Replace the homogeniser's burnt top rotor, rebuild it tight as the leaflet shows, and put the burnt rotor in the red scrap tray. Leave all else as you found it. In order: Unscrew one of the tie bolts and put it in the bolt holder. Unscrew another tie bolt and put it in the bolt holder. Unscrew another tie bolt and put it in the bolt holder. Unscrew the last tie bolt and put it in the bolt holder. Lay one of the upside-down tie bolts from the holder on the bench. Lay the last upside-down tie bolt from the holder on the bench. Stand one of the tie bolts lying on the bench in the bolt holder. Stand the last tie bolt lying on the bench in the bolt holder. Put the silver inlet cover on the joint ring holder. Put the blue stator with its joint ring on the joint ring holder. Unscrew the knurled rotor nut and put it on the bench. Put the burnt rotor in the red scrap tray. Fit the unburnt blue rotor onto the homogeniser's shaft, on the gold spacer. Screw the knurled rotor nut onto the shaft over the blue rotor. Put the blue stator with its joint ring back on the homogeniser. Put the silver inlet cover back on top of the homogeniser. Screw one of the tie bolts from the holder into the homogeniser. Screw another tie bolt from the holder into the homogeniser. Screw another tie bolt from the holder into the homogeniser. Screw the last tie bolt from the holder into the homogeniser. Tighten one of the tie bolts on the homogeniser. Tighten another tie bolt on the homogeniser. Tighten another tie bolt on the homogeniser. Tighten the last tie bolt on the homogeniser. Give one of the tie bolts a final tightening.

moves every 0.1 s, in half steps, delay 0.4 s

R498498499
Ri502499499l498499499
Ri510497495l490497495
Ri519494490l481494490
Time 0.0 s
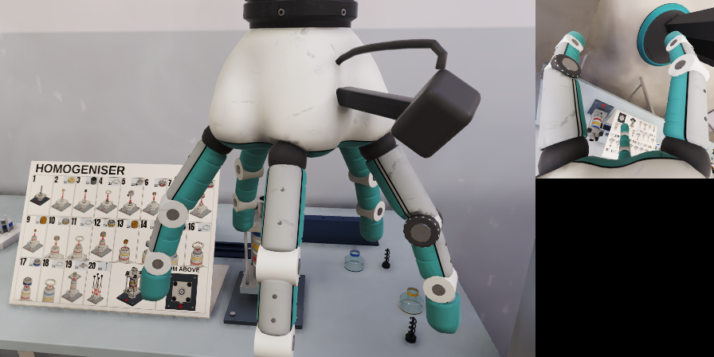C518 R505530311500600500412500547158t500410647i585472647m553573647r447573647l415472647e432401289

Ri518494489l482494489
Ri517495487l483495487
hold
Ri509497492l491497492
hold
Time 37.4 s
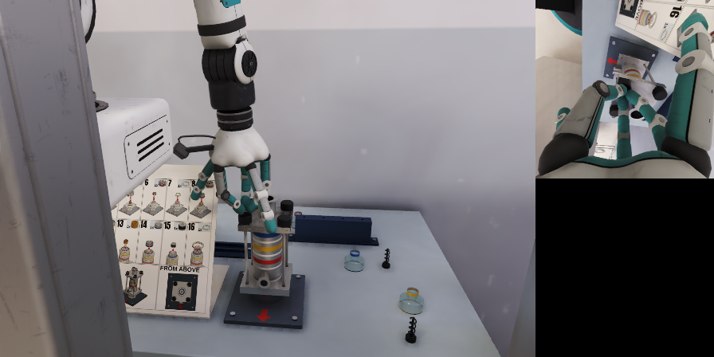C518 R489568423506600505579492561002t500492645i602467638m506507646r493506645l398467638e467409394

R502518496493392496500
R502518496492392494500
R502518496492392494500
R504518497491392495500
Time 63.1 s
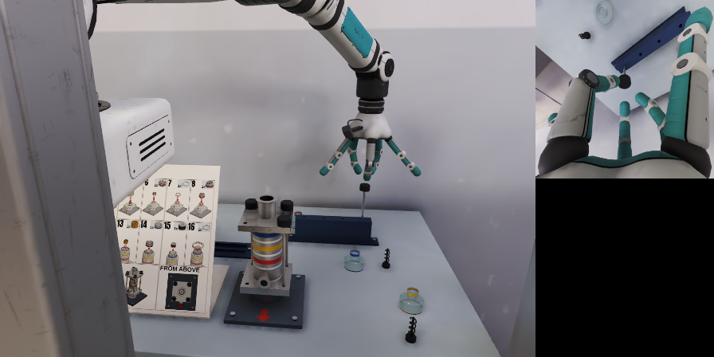C518 R561575492500600500512500599036t500474647i605465636m515521647r485521646l387463629e499470422

R447480447500600500500t500505500r507491500
R443478445500604500500t500506500m496495500r503496500
R444480443500604500500t500501499m499499499r501499499
R446480444500604500500t500505498i503499497m497497498r502498498l502501501
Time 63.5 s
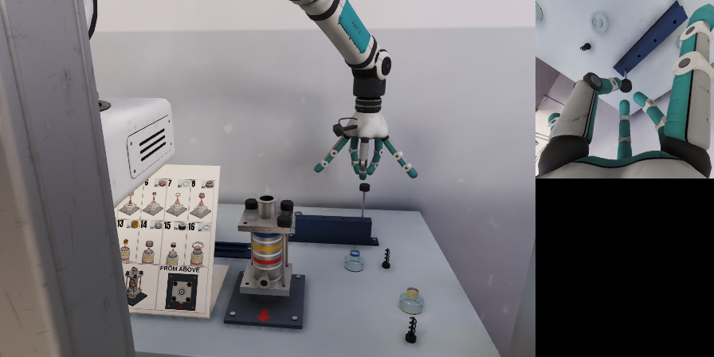C518 R556573487500600500542500591022t500482647i608465634m511516647r488516647l387463629e496457420

R448480445501604503500t500501500i505498496m499499500r501500500l500501500
R448480445501604503500t500503499i503499497m498497499r502498499l501500500
R446480444499604502500i501500499l501500500
R445480446497604501500t500502499i497501503r502498499l501500501
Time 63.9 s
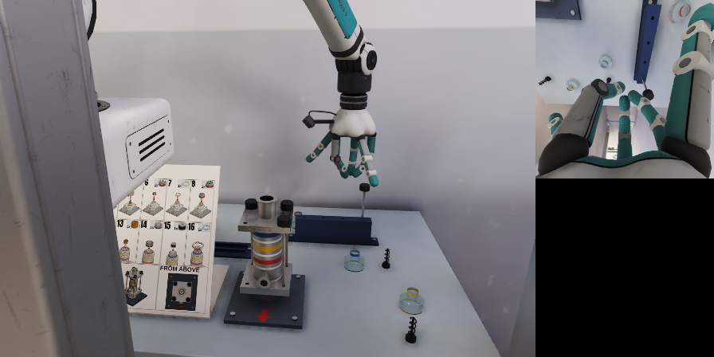C518 R545569475501600500593499536009t500488646i608465633m508510647r492510646l387463629e491441415

R447480447497604501500i494502505
R448482445499604502500i495501504m498499499l499500499
R448484445496604503500i498501502
R448484445494604503500i498501501
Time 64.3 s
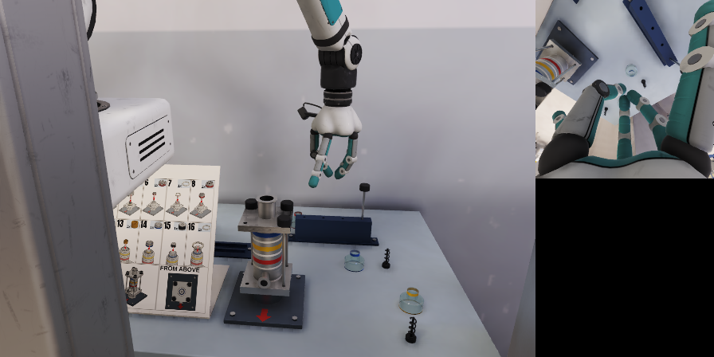C518 R534565464500600500592500461005t500491645i610464632m507508646r493509646l393465635e485429409

R446484444494604503500i499501501l502501502
R446484444492606502500l504501503
R451494448492598502500i498500501l503501502
R461512459493578501500i499500501l501500500
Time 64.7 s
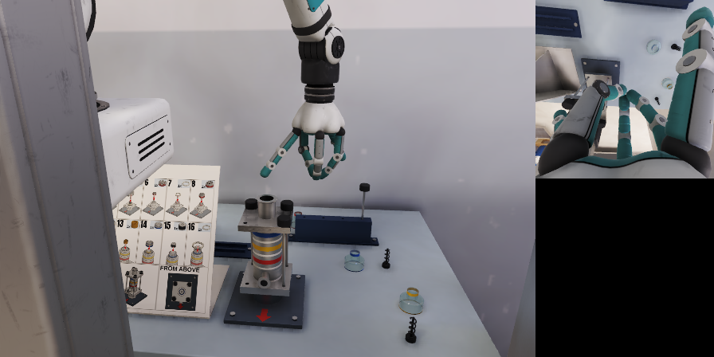C518 R523562453499600499539499408004t500491645i606466635m507508646r493508646l393465635e480420403

R474528472495554502500i499500500l501500500
R485540485497528501500i499500500l502501501
R495544493i500500499
R499540497500502500500i499500501
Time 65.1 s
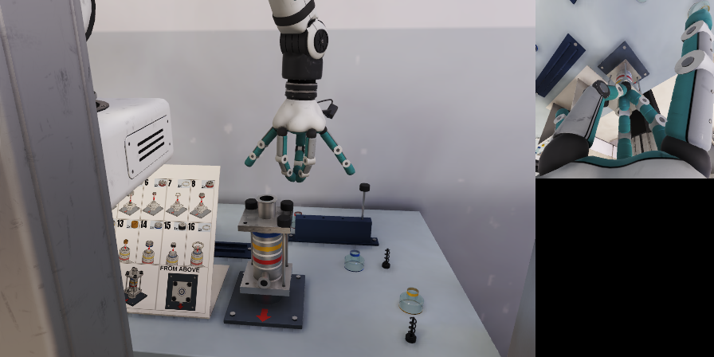C518 R512560442495600496467495406004t500491645i603466637m507508646r493508646l397466637e476415398

R501526498502480501500
R497516496504438502500
R499516497504406505500
R496516498505392507500
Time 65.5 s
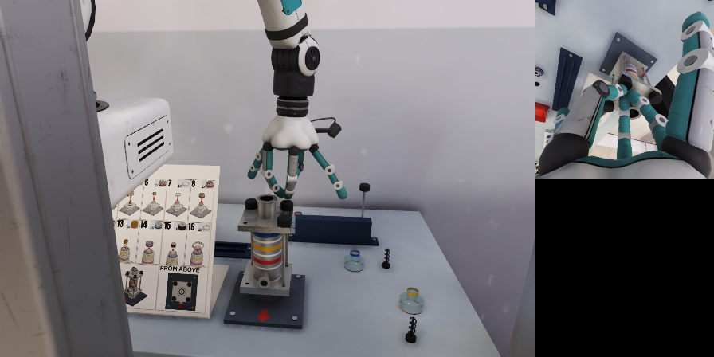C518 R509569439494600495450493414003t500491645i603467637m507508646r493508646l398467638e479419402

R496516498507390508500i501500499
R497516496508390506500
R496516498506390506500
R496516498506390506500i499500500
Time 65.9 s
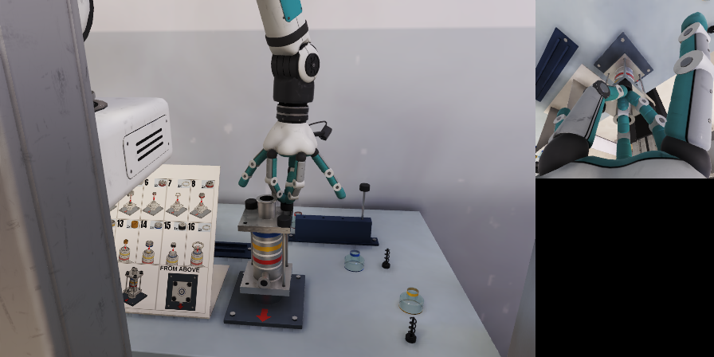C518 R510569439495600495486494401001t500493644i602467638m505508645r492505645l398467638e479420402

R496516498505390507500
R496516498505390507500
R496516498505390507500
R496516498505392507500
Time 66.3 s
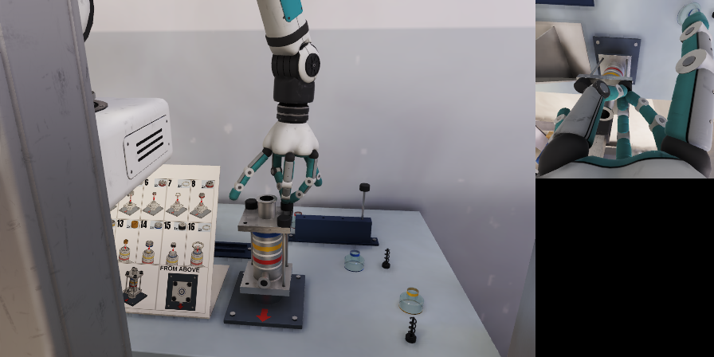C518 R510569439495600495561500421001t500493644i602467638m504508644r492505645l398467638e479420402

R496516498505392507500
R496516498506390506500
R495514497506390506500
R496514495506390506500
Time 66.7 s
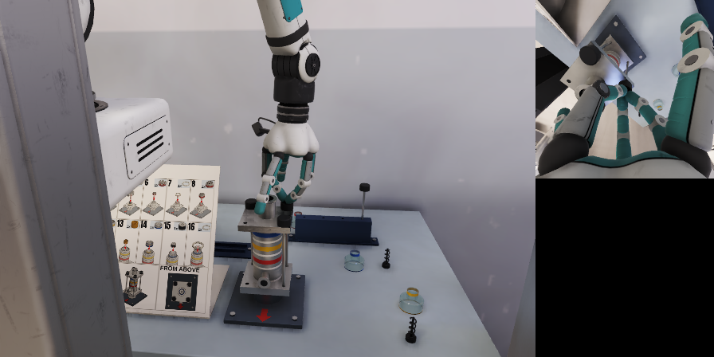C518 R510569439495600496599505488001t500492644i601467638m504507644r492504644l398467638e479420402

R497516496505390507500
R497516496505390507500
R497516496506392506500
R497516496506392506500
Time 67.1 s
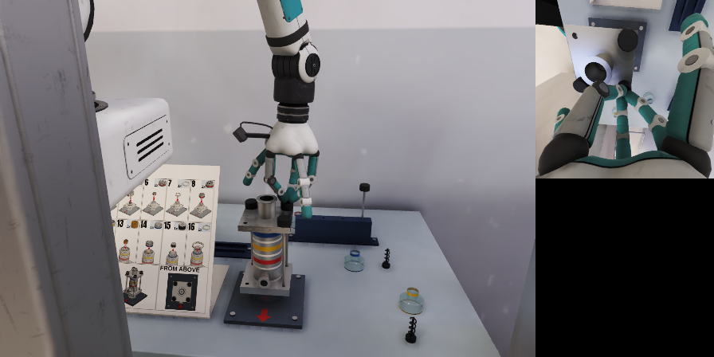C518 R510569439495600496571507570001t500492645i601467638m504506644r492504644l398467638e479420402

R497516496506390506500
R497516496506390506500
R499516497506390506500
R499516497503390506500
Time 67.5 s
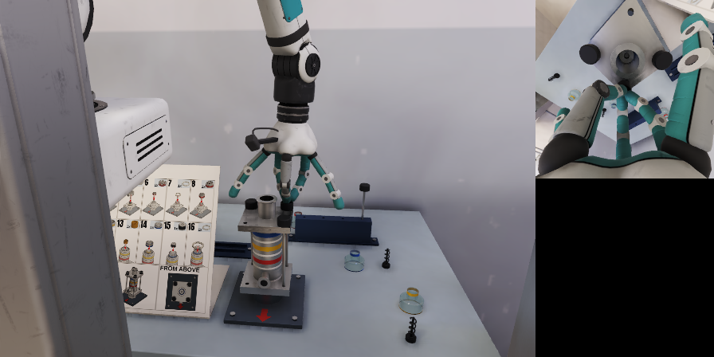C518 R510569439494600496500504600000t500492644i601467638m504506644r492504644l398467638e479420402

R499516497503392506500
R498516499506392506500
R498516499506390506500
R498516499506390506500
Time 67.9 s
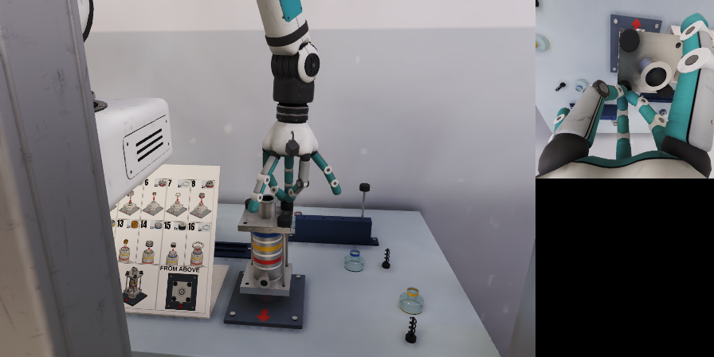C518 R509569439494600496435499576000t500493644i601467638m505507644r492504644l398467638e479419402

R498516499505390507500
R498516499506398506500
R498516499503434504500
hold
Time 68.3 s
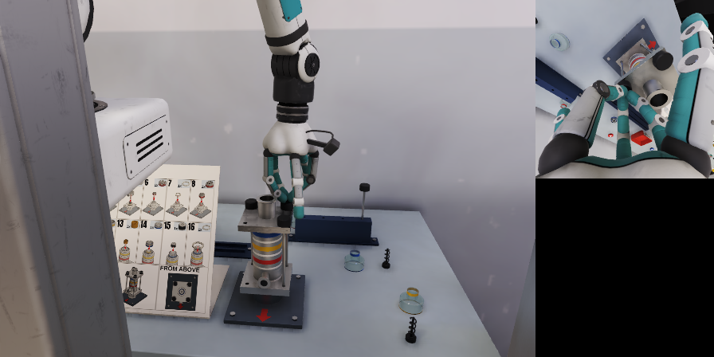C518 R510569439495600496400495498000t500493644i601467638m505507645r492505644l398467638e479420402

hold
hold
R498502499
R498490499500506500500
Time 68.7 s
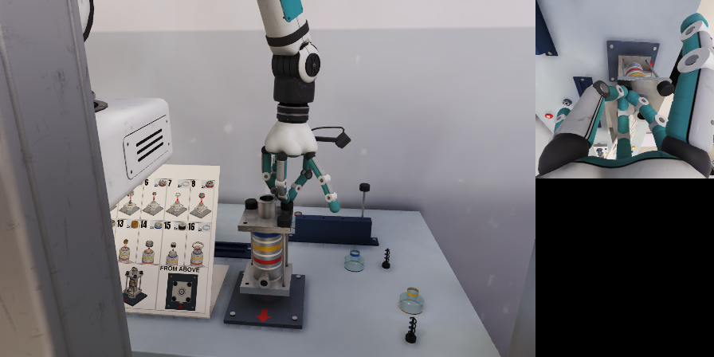C518 R510569439494600495418493443000t500494643i601467638m505507645r493505644l398467638e479420402

R498488499498542499500
R497490496496582495500
R500496496494604494500t500498502i512497491m500501501r501502501l489496491
R499498497494608494500t500499501i511497492m499500500r501501500l490496492
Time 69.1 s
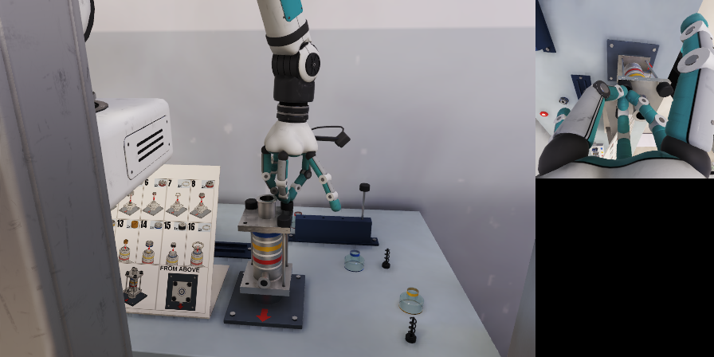C518 R509569439494600495417492444002t500492645i601467638m506508646r493507645l398467638e478419402

R499498497494608494500t500498501m500501500r501501501l493497494
R499498497494606494500i503499497m499500500l496499497
R501500498494606494500
R501500498494608494500
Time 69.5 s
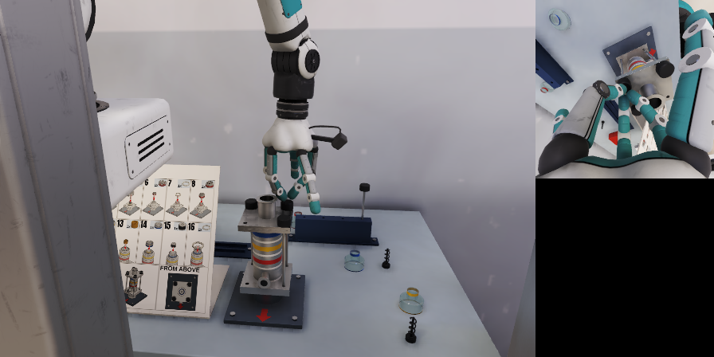C518 R509568439494600495401495510005t500490646i610465632m507509647r493508646l391464632e478418401

R499498497493608496500
R499498497493606496500
R499500497494606494500
R498500499494608494500
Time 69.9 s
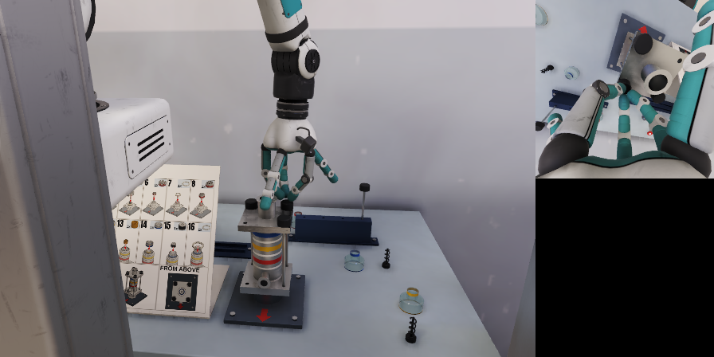C518 R509568439494600495430500571006t500489646i612464630m507509647r493508647l387463629e478418401

R498498499494608494500
R499498497494608494500
R499498497494606494500
R499500497494606494500
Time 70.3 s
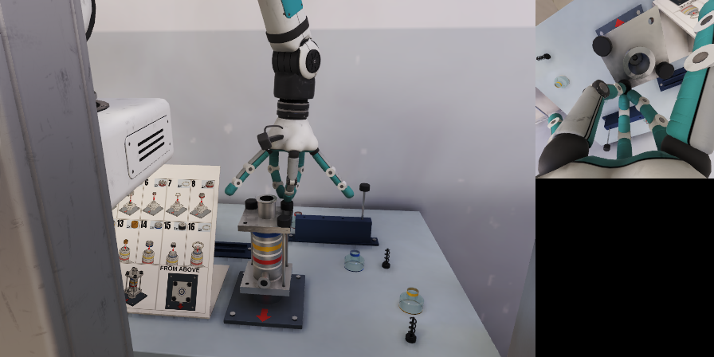C518 R509568439494600495512506599006t500489646i613464629m507509647r493508647l387463629e478419401

R499500497494608494500
R499498497494608494500
R499498497494608494500
R499498497494606494500
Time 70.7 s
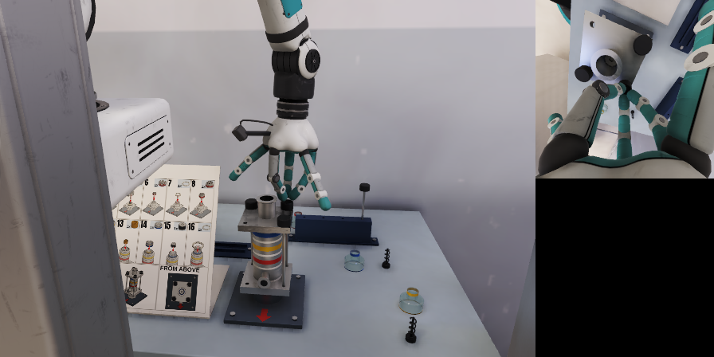C518 R509568439494600495579508561006t500489646i613464629m507509647r493508647l387463629e478419401

R499500497494606494500
R501498498494608494500
R499498497494608494500
R499498497494606494500
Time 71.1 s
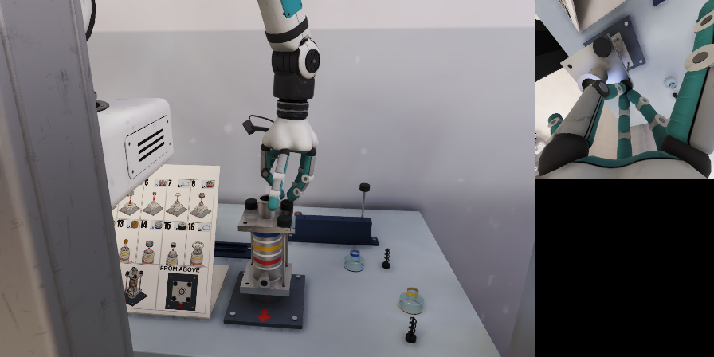C518 R509568439494600495599505486006t500489646i613464629m507509647r493508647l387463629e478419401

R499500497494606494500
R499498497494608494500
R499498497494608494500
R499498497494608494500
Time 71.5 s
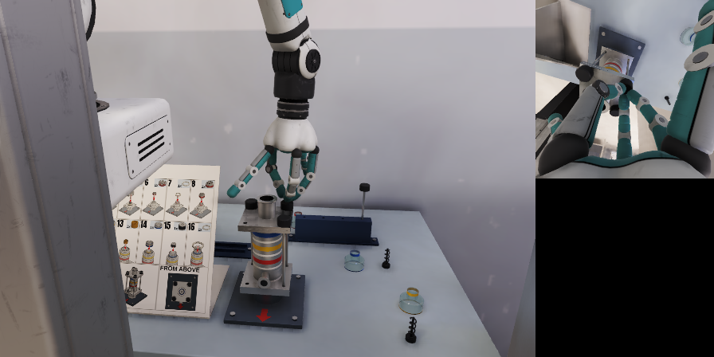C518 R509568439494600495559499419006t500489646i613464629m507509647r493508647l387463629e478419401

R499500497494606494500
R498508499496578495500
R498520499497536496500
R499520497502482501500
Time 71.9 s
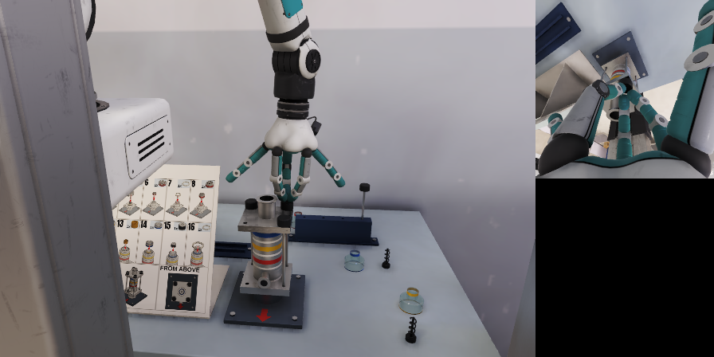C518 R509568439494600495484494402006t500489646i613464629m507509647r493508647l387463629e478418401

R499518497504430505500t500501500
R498518499506400506500
R498518499506390506500r502502500
R498518499506390506500
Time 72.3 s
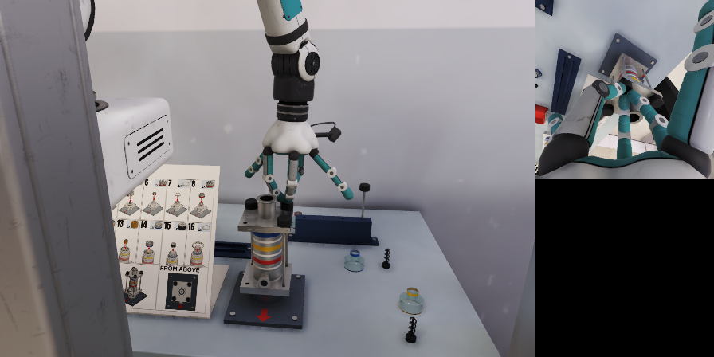C518 R509569439494600495456493411006t500489646i613464629m507509646r493508647l387463629e479419402

R498518499506390506500m500499501r503502500
R496518498507390508500
R496518498507388508500r504503500
R496518498505388507500m501499502
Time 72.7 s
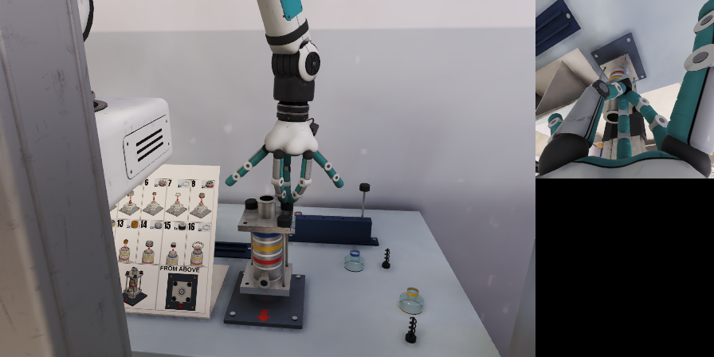C518 R510569439495600495519496402006t500489647i613464629m506509646r492507646l387463629e479419402

R496518500505390507500t500503499r505504501
R494518499505390507500r505505501
R495518497505390507500m502501502
R495518497505390507500r505506501
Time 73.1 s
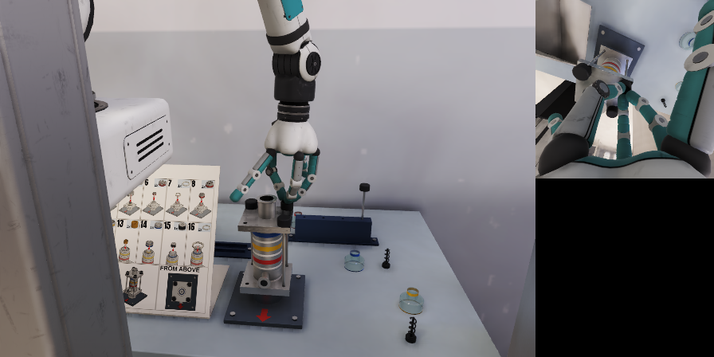C518 R510569439495600495589503454005t500488647i613464629m505508645r492506646l387463629e479419402

R496518495505390507500t500504498m503502503
R496518495503414506500m503503503r506507502
R496518495503458504500t500505497
R496518495499488502500m504504503r506508502
